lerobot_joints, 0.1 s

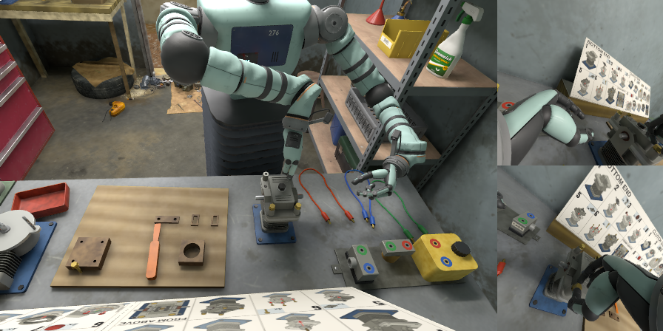R joints 104 30 -95 108 103 -112 171, 453 -21 159, 0 0 -100, 85 -53 0, 4, tips 15 28 90, 16 51 92, 6 37 57. L joints 34 43 -24 85 131 -50 23, 542 137 156, -20 -95 -26, -98 21 0, 12, tips 13 -22 104, 13 -56 105, 5 -37 62. Torso joints 260. Base. Camera 871 -292 678, -65 24 -72, 29 96 6
{"right_j1.pos": 104.3, "right_j2.pos": 30.1, "right_j3.pos": -95.3, "right_j4.pos": 108.0, "right_j5.pos": 103.2, "right_j6.pos": -112.5, "right_j7.pos": 170.6, "right_grip.pos": 4, "right_thumb_x.pos": 14.6, "right_thumb_y.pos": 27.5, "right_thumb_z.pos": 89.6, "right_index_x.pos": 15.9, "right_index_y.pos": 50.7, "right_index_z.pos": 91.9, "right_middle_x.pos": 5.7, "right_middle_y.pos": 36.5, "right_middle_z.pos": 57.3, "left_j1.pos": 33.5, "left_j2.pos": 43.2, "left_j3.pos": -24.5, "left_j4.pos": 84.8, "left_j5.pos": 130.6, "left_j6.pos": -50.3, "left_j7.pos": 23.5, "left_grip.pos": 14, "left_thumb_x.pos": 12.7, "left_thumb_y.pos": -22.3, "left_thumb_z.pos": 104.2, "left_index_x.pos": 12.9, "left_index_y.pos": -56.4, "left_index_z.pos": 105.3, "left_middle_x.pos": 5.5, "left_middle_y.pos": -36.6, "left_middle_z.pos": 62.4, "t1.pos": 259.5, "forward.pos": 0.0, "left.pos": 0.0, "turn_left.pos": 0.0}

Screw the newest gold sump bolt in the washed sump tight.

{"right_j1.pos": 104.3, "right_j2.pos": 29.9, "right_j3.pos": -95.3, "right_j4.pos": 107.8, "right_j5.pos": 103.4, "right_j6.pos": -112.7, "right_j7.pos": 170.4, "right_grip.pos": 9, "right_thumb_x.pos": 15.2, "right_thumb_y.pos": 24.5, "right_thumb_z.pos": 90.1, "right_index_x.pos": 15.8, "right_index_y.pos": 52.7, "right_index_z.pos": 91.8, "right_middle_x.pos": 5.7, "right_middle_y.pos": 36.5, "right_middle_z.pos": 56.8, "left_j1.pos": 33.5, "left_j2.pos": 43.2, "left_j3.pos": -24.5, "left_j4.pos": 84.9, "left_j5.pos": 130.6, "left_j6.pos": -50.3, "left_j7.pos": 23.5, "left_grip.pos": 15, "left_thumb_x.pos": 12.9, "left_thumb_y.pos": -22.4, "left_thumb_z.pos": 104.4, "left_index_x.pos": 12.5, "left_index_y.pos": -56.0, "left_index_z.pos": 105.1, "left_middle_x.pos": 5.4, "left_middle_y.pos": -36.6, "left_middle_z.pos": 62.6, "t1.pos": 259.5, "forward.pos": 0.1, "left.pos": 0.1, "turn_left.pos": 0.0}
